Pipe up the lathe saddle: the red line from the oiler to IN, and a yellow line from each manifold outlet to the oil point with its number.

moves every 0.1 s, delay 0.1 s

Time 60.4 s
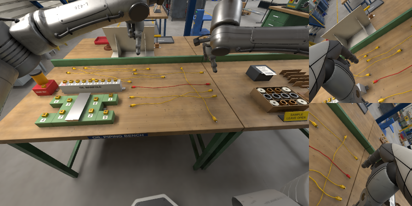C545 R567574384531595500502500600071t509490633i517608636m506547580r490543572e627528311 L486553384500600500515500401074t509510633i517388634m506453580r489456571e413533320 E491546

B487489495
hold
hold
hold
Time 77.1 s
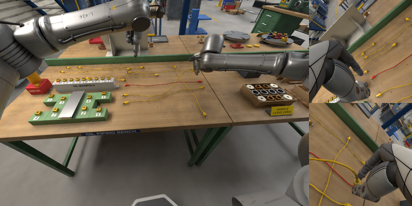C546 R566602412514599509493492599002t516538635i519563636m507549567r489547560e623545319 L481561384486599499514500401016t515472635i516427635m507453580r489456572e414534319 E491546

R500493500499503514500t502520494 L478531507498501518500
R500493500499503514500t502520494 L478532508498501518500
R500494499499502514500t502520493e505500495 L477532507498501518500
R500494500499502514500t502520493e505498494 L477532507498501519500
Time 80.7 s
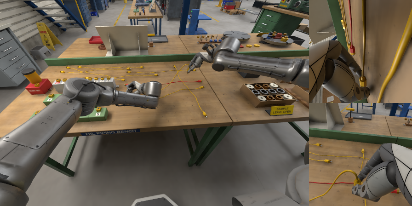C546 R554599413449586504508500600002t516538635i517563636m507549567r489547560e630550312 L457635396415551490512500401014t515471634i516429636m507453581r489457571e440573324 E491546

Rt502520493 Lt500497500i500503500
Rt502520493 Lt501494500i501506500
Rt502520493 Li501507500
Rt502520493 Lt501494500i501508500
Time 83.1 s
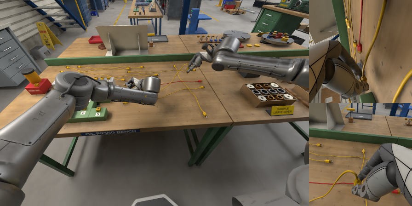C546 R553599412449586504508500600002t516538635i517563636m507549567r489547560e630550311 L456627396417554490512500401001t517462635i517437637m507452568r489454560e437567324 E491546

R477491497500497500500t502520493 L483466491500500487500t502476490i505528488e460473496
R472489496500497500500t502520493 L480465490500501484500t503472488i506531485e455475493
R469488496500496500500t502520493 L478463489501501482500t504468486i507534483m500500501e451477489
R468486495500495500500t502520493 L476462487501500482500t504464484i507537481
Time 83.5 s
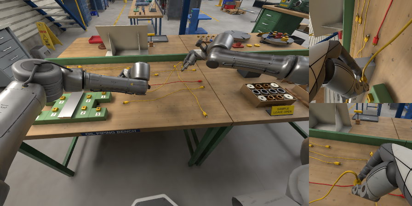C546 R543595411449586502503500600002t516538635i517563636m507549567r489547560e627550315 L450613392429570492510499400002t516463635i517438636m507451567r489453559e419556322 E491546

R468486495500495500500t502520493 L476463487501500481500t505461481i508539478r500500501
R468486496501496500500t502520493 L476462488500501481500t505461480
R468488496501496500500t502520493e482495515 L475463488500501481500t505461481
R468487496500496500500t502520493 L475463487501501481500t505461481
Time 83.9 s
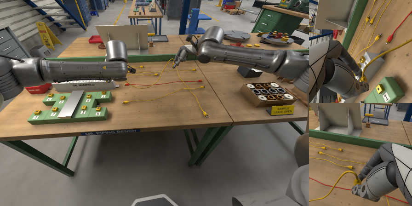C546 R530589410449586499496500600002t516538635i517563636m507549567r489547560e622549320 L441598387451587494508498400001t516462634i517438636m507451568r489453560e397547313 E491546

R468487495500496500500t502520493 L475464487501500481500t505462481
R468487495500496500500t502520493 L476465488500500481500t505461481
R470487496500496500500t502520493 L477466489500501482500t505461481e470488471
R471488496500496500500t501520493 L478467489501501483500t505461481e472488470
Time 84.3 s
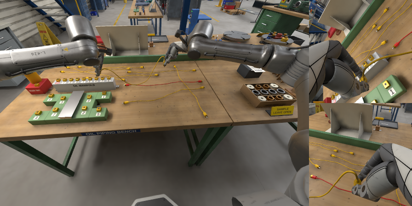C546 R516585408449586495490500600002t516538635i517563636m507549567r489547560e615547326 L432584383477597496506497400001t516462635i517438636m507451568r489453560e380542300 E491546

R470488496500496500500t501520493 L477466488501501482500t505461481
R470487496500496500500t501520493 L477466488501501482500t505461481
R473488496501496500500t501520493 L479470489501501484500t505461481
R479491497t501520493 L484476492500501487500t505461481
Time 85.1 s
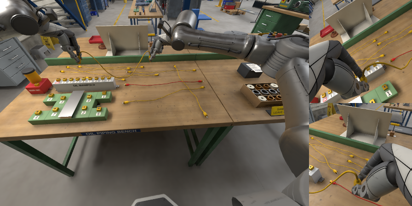C546 R498577406450586491481500598002t516538635i517563636m507549567r489547560e602544334 L420564376515599498502498400002t516462635i517438637m507451567r489453560e364536280 E491546

Rt501520493 Lt502480493
Rt501520493 Lt502480493m500500501
Rt501520493
Rt501520493
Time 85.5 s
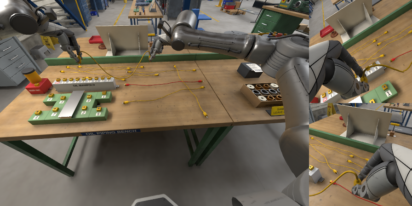C546 R498577406450586491482500598002t516538635i517563636m507549567r489547560e602543334 L420563376514599498502498400002t516463635i520438637m507451567r489453559e364535279 E491546

R502500499t501520493 L502500499
Rt501520493
R501499499t501520493
Rt501520493
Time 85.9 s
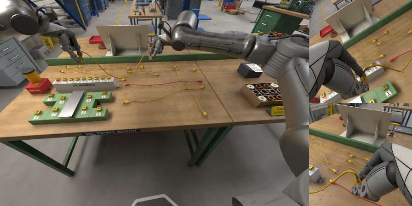C546 R498578406450586491482500598002t516538635i517563636m507549567r489547560e602544333 L420564376514599498502498400002t516463635i520438637m507451568r489453559e364536280 E491546

Rt501520493
Rt501520493
Rt501520493 B505504506
Rt501520493 B514511517
Rt501520493 B524518529
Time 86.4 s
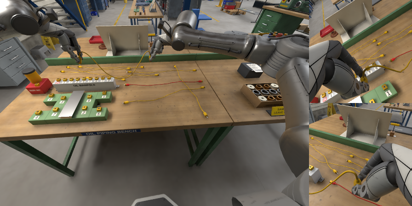C546 R498577406450586491482500598002t516538635i517563636m507549567r489547560e601544334 L420563376514599498502498400002t516463635i520438637m507451568r489453559e363536280 E491546

Rt501520493 B531525539
Rt501520493 Lt505480493r500500501 B538531547
Rt501520493 Lt505480493 B542535552
Rt501520493 Lt505480493 B543536555
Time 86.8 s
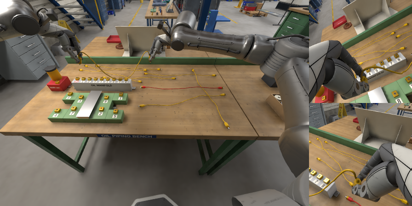C546 R498578407450586491482500598002t516538635i517563636m507549567r489547560e600544334 L419564377514599498502497400002t516463635i520438637m507451568r489453560e363536280 E491546

Rt501520493 Lt506480493 B543536555
Rt501520493 Lt506480493 B540533551
Rt501520493 Lt506480493 B535529545
Rt501520493 Lt506480493 B529523537
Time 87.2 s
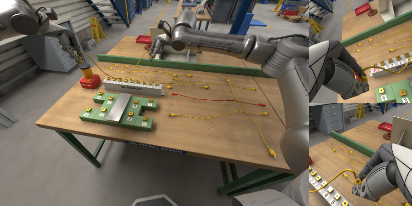C546 R498578406450586491481500598002t516538635i517563636m507549567r489547560e602543333 L420564376515599498502498400002t516463635i520438637m507451568r489453560e364535279 E491546

Rt501520493 Lt506480493 B521517527
Rt501520493 Lt507480493 B511509514
Rt501520493 Lt507480493
Rt501520493 Lt507480493
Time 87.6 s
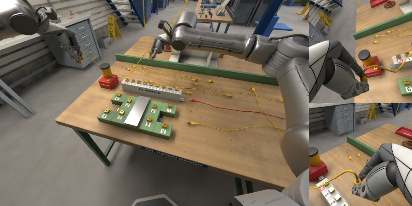C546 R499578406451586491482500598002t516538635i517563636m507549567r489547560e604543332 L421564376515599498502497400002t516463635i520438637m507451568r489453560e365535278 E491546

Rt501520493 Lt507480493
Rt501520493 Lt507480493
Rt501520493 Lt508479493
Rt501520493 Lt508479493
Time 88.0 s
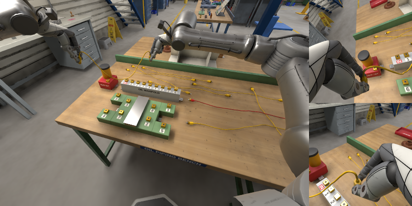C546 R498577406450586491481500598002t516538635i517563636m507549567r489547560e601544334 L420563376514599498502498400002t516463635i520438637m507451568r489453560e363536280 E491546

Rt501520493 Lt508479493
Rt501520493 Lt508479493
Rt501520493 Lt509479493
Rt501520493 Lt509479493
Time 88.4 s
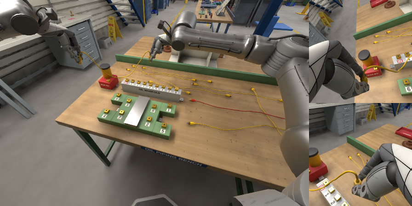C546 R498577406450586491482500598002t516538635i517563636m507549567r489547560e602544334 L420564376514599498502498400002t516463635i520438637m507451568r489453560e364536280 E491546

Rt501520493 Lt509479493
Rt501520493 Lt509479493
Rt501520493 Lt509479493
Rt501520493 Lt510479493
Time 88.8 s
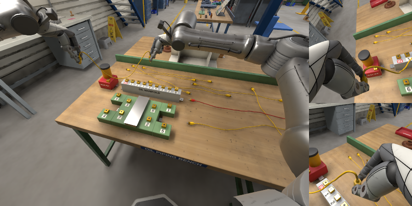C546 R498578406450586491482500598002t516538635i517563636m507549567r489547560e602544333 L420564376514599498502498400002t516463635i520438637m507451568r489453560e364536280 E491546

Rt501520493 Lt510479493
Rt501520493 Lt510479493
Rt501520493 Lt510479493
Rt501520493 Lt510479493
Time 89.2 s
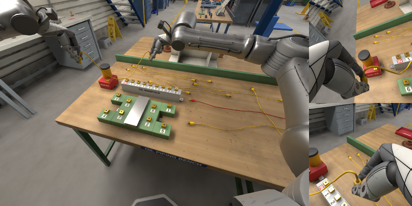C546 R498577406450586491482500598002t516538635i517563636m507549567r489547560e602544334 L420564376514599498502498400002t516463635i520438637m507451568r489453560e364536280 E491546

Rt501520493 Lt510479493
Rt501520493 Lt510479493
Rt501520493 Lt510479493
Rt501520493 Lt510479493
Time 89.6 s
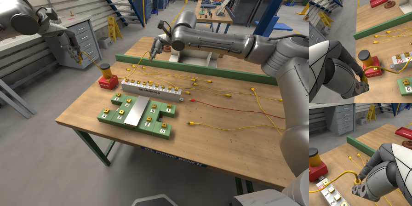C546 R498577406450586491482500598002t516538635i517563636m507549567r489547560e602544334 L420564376514599498502498400002t516463635i520438637m507451568r489453560e364536280 E491546

Rt501520493 Lt510479493
Rt501520493 Lt510479493
R500502499500499500500t501520493 L500499499500500499500t510479493
R500506499t501520493 L499499498500500497500t510479493
R499512499500497500500t501520493 L498499498501500493500t510479493
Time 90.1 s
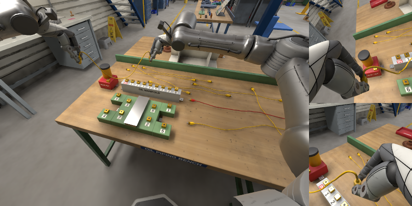C546 R498578406450586490481500598002t516538635i517563636m507549567r489547560e602544334 L420564376516599498502498400002t516463635i520438637m507451568r489453560e364536280 E491546

R498519499500495500500t501520493 L497499498501500490500t510479493
R497526499500493501500t501520493 L495500497501500487500t510479493
R497532500500492501500t501520493 L494500497501501484500t510479493
R498532500500493500500t501520493 L494499497502501483500t510477492i502523491
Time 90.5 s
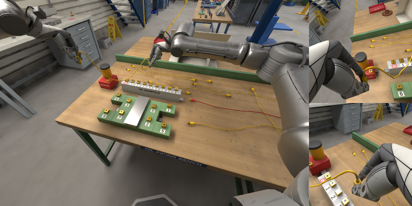C546 R497588406451586486473500596002t516538635i517563636m507549567r489547560e601548334 L419564376531595499502498400002t516463635i520438637m507451568r489453560e361538276 E491546

R497528499500494500500t501521492i504478491 L496499497501500485500t510477492
R498521499500495501500t502525490i505475489 L497500497501500489500t510480492i497523490
R500514499500496501500t501520493i504480493e494506503 L498500498501500493500t509482493i489521490
R500507499t501519493 L500499499500500496500t501487494i495516492
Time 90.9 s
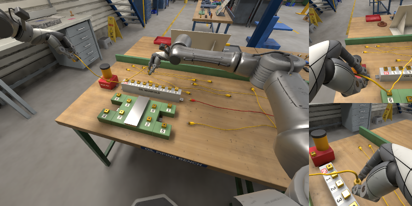C546 R496600406452586481464500593002t516538635i517562636m507549567r489547560e600555335 L418564375549587500501500400000t518454632i523445635m507451568r489453560e358542270 E491546

Rt500519493 Lt502481492i501522489m500501500
Rt500519493i501480492 Lt501488496i499514494r500500499
Rt501520493 Lt501488496
Rt501520493 Lt501487495
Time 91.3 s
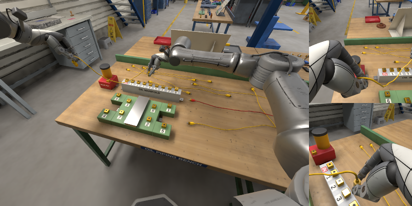C546 R496601406452585481463500593002t516537635i517562636m507549567r489547560e599556335 L418564375552586500501500400000t518456633i519446635m507452568r489453560e357542269 E491546

Rt501520493 Lt501485494i503515493
Rt501520493 Lt501483493i503517492
Rt501520493 Lt501486495i502514494
Rt501520493 Lt501486495
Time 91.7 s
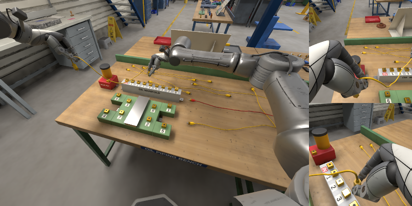C546 R496601406452585481463500593002t516537635i517562636m507549567r489547560e599556335 L418564375552586500501500400000t518456633i520446635m507452568r489453559e357542269 E491546

Rt501520493 Lt501486495r500500501
Rt501520493 Lt501485495
Rt501520493 Lt501485495
Rt501520493 Lt501485495
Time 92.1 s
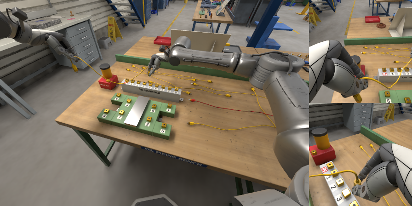C546 R496601406452585481463500593002t516537635i517562636m507549567r489547560e599556335 L418564375552586500501500400000t517456633i518446635m507452568r489453560e357542269 E491546

Rt501520493 Lt501485494i503515493
Rt501520493 Lt501485494
Rt501520493 Lt501485494
Rt501520493 Lt501485494
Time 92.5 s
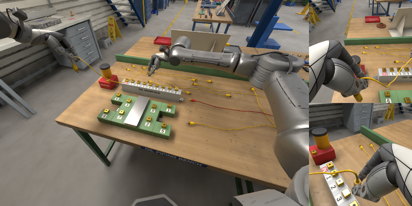C546 R496601406452585481463500593002t516537635i517562636m507549567r489547560e599556335 L418564375551586500501500400000t518456633i520446635m507452568r489453560e357542269 E491546

Rt501520493 Lt501486494
Rt501520493 Lt501486494
Rt501520493 Lt501486495
Rt501520493 Lt501485495
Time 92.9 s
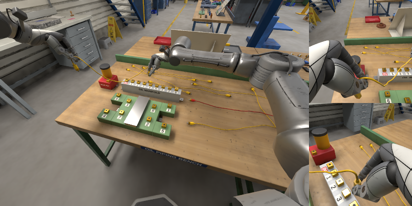C546 R496601406452585481463500593002t516537635i517562636m507549567r489547560e599556335 L418564375551586500501500400000t518456633i520446635m507452568r489453560e357542269 E491546

Rt501520493 Lt501485495
Rt501520493 Lt501485495
Rt501520493 Lt501485494
Rt501520493 Lt501485494
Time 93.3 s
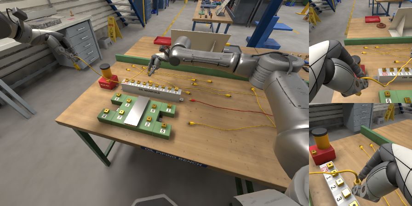C546 R496601406452585481463500593002t516537635i517562636m507549567r489547560e599556335 L418564375551586500501500400000t518456634i520446635m507452568r489453560e357542269 E491546

Rt501520493 Lt501485494
Rt501520493 Lt501486494
Rt501520493 Lt501486494
Rt501520493 Lt501486494
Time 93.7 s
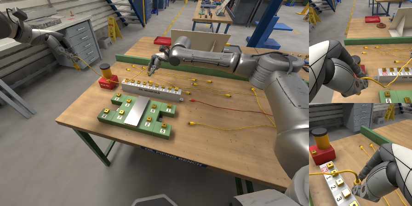C546 R496601406452585481463500593002t516537635i517562636m507549567r489547560e599556335 L418564375551586500501500400000t518456633i520446635m507452568r489453560e357542269 E491546

Rt501520493 Lt501486495
Rt501520493 Lt501486495
Rt501520493 Lt501486495
Rt501520493 Lt501485495
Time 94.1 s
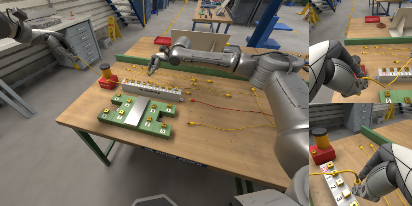C546 R496601406452585481463500593002t516537635i517562636m507549567r489547560e599556335 L418564375551586500501500400000t518456633i520446635m507452568r489453560e357542269 E491546

Rt501520493 Lt501485495
Rt501520493 Lt501485494
Rt501520493 Lt501485494
Rt501520493 Lt501486494
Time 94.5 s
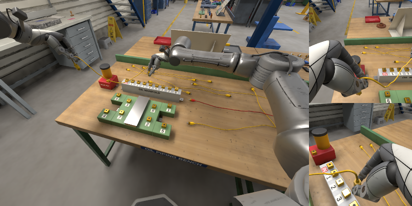C546 R496601406452585481463500593002t516537635i517562636m507549567r489547560e599556335 L418564375551586500501500400000t518456634i520446635m507452568r489453560e357542269 E491546

Rt501520493 Lt501486494
Rt501520493 Lt501486494
Rt501520493 Lt501486495
Rt501520493 Lt501485495
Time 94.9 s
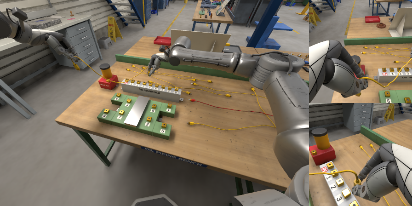C546 R496601406452585481463500593002t516537635i517562636m507549567r489547560e599556335 L418564375551586500501500400000t518456633i520446635m507452568r489453560e357542269 E491546

Rt501520493 Lt501485495
Rt501520493 Lt501485495
Rt501520493 Lt501485494
Rt501520493 Lt501485494
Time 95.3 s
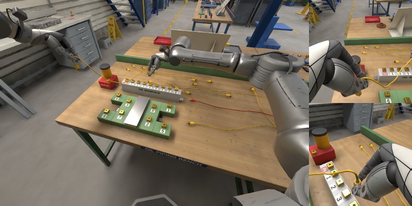C546 R496601406452585481463500593002t516537635i517562636m507549567r489547560e599556335 L418564375551586500501500400000t518456634i520446635m507452568r489453560e357542269 E491546

Rt501520493 Lt501486494
Rt501520493 Lt501486494
Rt501520493 Lt501486494
Rt501520493 Lt501486495
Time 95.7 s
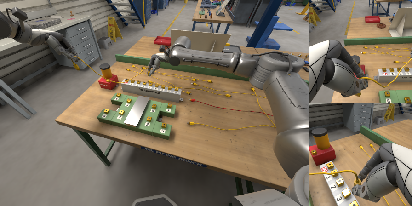C546 R496601406452585481463500593002t516537635i517562636m507549567r489547560e599556335 L418564375551586500501500400000t518456633i520446635m507452568r489453560e357542269 E491546

Rt501520493 Lt501485495
Rt501520493 Lt501485495
Rt501520493 Lt501485494
Rt501520493 Lt501486494
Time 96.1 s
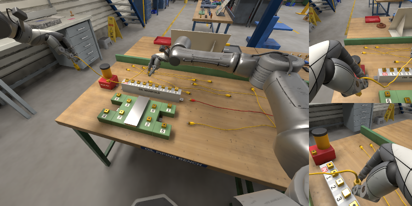C546 R496601406452585481463500593002t516537635i517562636m507549567r489547560e599556335 L418564375551586500501500400000t518456634i520446635m507452568r489453560e357542269 E491546

Rt501520493 Lt501486494
Rt501520493 Lt501486494
Rt501520493 Lt501485495
Rt501520493 Lt501485495
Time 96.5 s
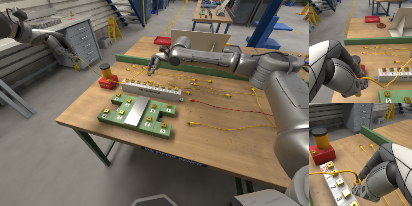C546 R496601406452585481463500593002t516537635i517562636m507549567r489547560e599556335 L418564375551586500501500400000t518456633i520446635m507452568r489453560e357542269 E491546

Rt501520493 Lt501485495
Rt501520493 Lt501485494
Rt501520493 Lt501486494
Rt501520493 Lt501486494
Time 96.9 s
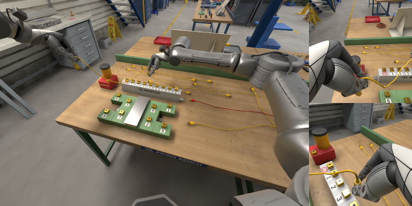C546 R496601406452585481463500593002t516537635i517562636m507549567r489547560e599556335 L418564375551586500501500400000t518456634i520446635m507452568r489453560e357542269 E491546

Rt501520493 Lt501486494
Rt501520493 Lt501485495
Rt501520493 Lt501485495
Rt501520493 Lt501485495
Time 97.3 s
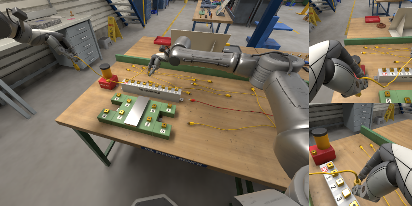C546 R496601406452585481463500593002t516537635i517562636m507549567r489547560e599556335 L418564375551586500501500400000t518456633i520446635m507452568r489453560e357542269 E491546

R501494499t501520493 Lt501485494
R501487499t501520493 Lt501485494
R501476498t501520493 Lt501486494
R501465498t501520493 Lt501486494
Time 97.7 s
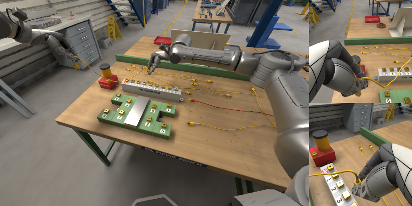C546 R496597406452585481463500593002t516537635i517562636m507549567r489547560e599554335 L418564375551586500501500400000t518456634i520446635m507452568r489453560e357542269 E491546

R502456498t501520493 L501498498t501486494
R504451497t501520493e498474500 L503498498t501485495
R511455494500501499500t501520493e504473496 L509497497501499500500t501485495
R520461490500503500500t501520493 L515495497501498500500t501485495
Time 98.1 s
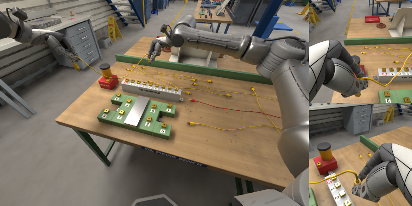C546 R497578406452586481463500593002t516537635i517562636m507549567r489547560e600545335 L418564375552586500501500400000t518456634i520446635m507452568r489453560e357542269 E491546

R530470484500504500500t501520493 L522493496500497500500t501485494
R537477481500505500500t501521492i504479491 L528491495500497500500t501485494
R542481479500505500500t502525490i505475489 L532490494500496500500t501485494e507495513
R545482477500506500500t502529488i505472487 L534490494500496500500t501484494i501517493e508493514
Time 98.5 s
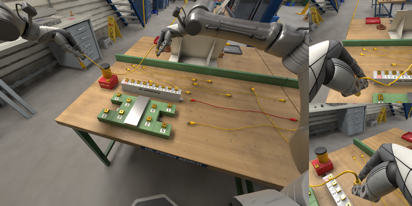C546 R510566399451586485470499595002t516537635i517562636m507549567r489547560e610537328 L428560374552586503506500400000t518456634i520446635m507452568r489453560e358541271 E491546

R546482476499506500500t503533486i506469485 L534490494500496500500t501484494e509496516
R546482476499506500500t503536484i507466482 L534490494500496500500t502480491i501521490
R542483478499506500500t504539481i507463479 L531491495500496500500t502476489i499524487
R537485480499505500500t504539481 L528492495500497500500t503473487i501528485
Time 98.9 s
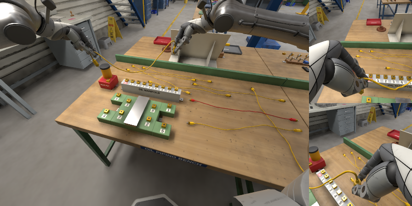C546 R529559390449586490480499598002t516538635i517561636m507549567r489547560e626532314 L442557372551586506512500401000t518456634i521446635m507452568r489453560e361539277 E491546

R528489485500503500500t504539481 L520493496500498500500t504469484i505531482
R518493490500502500500t504538481 L512495497500498500500t503474488i504526486r500500499
R508497495t504537482i507464480 L505497498t502479491i503522490m500499499
R502499498t502529488i505471486m500500499r500500499 Lt501484494i502516493
